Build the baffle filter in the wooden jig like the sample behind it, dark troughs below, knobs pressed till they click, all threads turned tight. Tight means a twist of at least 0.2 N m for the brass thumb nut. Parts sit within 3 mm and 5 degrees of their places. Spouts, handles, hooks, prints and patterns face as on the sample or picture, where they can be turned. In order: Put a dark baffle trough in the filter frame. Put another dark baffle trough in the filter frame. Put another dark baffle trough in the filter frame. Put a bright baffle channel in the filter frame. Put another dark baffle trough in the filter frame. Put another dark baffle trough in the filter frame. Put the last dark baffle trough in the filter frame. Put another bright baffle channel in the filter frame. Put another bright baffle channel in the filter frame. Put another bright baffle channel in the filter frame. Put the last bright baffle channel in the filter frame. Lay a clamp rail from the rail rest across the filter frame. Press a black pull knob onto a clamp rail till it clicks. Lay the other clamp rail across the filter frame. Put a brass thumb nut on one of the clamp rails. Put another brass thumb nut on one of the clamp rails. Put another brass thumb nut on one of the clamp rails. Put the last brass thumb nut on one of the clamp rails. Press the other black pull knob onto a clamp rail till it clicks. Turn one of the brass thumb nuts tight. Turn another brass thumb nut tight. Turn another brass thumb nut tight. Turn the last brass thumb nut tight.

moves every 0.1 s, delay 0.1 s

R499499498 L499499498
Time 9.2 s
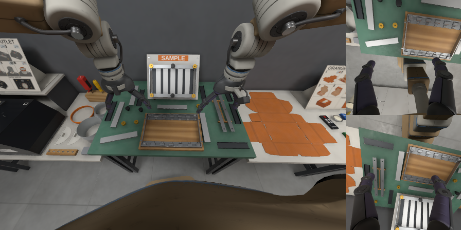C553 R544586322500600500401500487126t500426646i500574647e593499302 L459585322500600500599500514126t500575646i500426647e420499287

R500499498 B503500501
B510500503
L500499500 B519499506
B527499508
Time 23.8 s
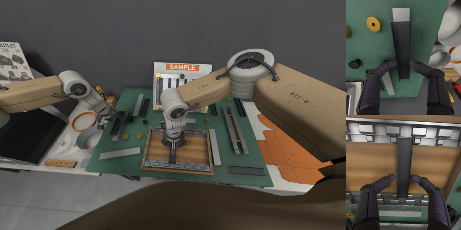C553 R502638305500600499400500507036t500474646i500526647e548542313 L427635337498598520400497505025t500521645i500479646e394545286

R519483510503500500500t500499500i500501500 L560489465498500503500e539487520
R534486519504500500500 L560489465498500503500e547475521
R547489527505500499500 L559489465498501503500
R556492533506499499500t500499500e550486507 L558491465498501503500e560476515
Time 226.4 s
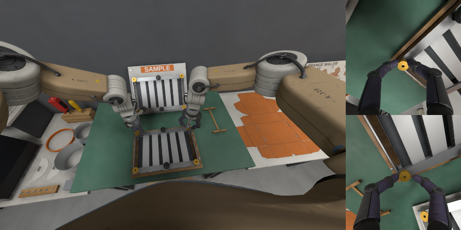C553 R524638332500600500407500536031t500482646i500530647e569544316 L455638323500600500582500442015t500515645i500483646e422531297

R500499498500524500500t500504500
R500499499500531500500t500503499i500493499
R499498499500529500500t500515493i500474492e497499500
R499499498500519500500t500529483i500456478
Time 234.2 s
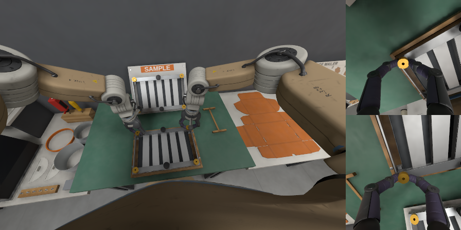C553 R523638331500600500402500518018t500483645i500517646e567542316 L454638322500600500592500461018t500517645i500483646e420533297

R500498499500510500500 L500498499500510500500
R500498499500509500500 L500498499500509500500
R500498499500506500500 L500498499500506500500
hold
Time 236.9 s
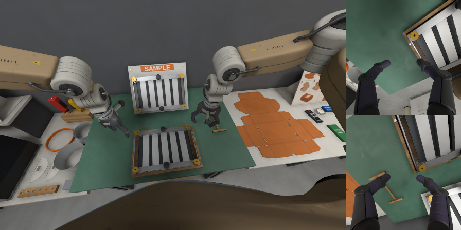C553 R539618326499600501405499532059t500462646i500538647e585525314 L440618313500600501592500461059t500539646i500462647e403517289

R509494496 L492494495499498501500
L497497498
R501499499500501499500
hold
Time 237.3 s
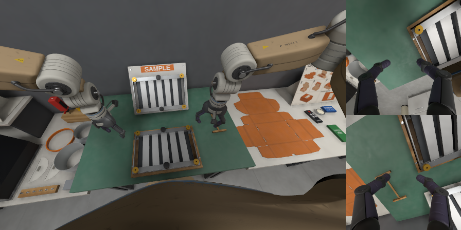C553 R543617324500600500405500532059t500462646i500538647e589523313 L436617311500600500593500464059t500539646i500462647e399515287

hold
hold
hold
hold
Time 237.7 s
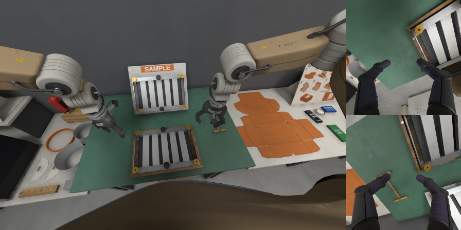C553 R543617324500600500405500532059t500462646i500538647e589523313 L436617311500600500593500464059t500539646i500462647e399515287

hold
hold
hold
hold
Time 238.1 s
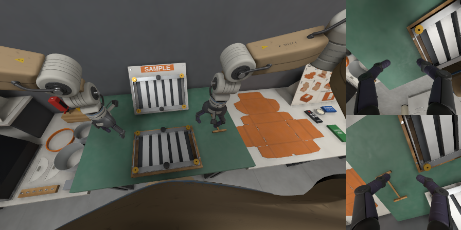C553 R543617324500600500405500532059t500462646i500538647e589523313 L436617311500600500593500464059t500539646i500462647e399515287

done
